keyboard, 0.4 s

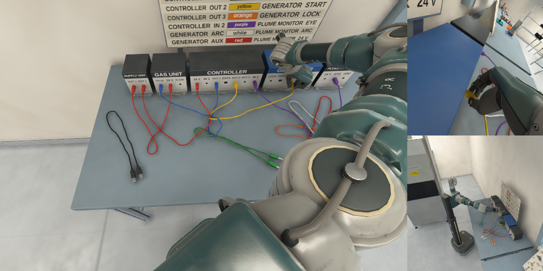R 372 582 574, 5 99 12, 100 -6 4, 7, tips 14 35 124, 23 59 126, 6 55 125, -10 42 56, -22 42 51. Base. Head -37 60. Camera 1440, 0 87 49, 100 0 0

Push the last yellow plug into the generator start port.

> f1 w3 x7 B 0 0 0.1
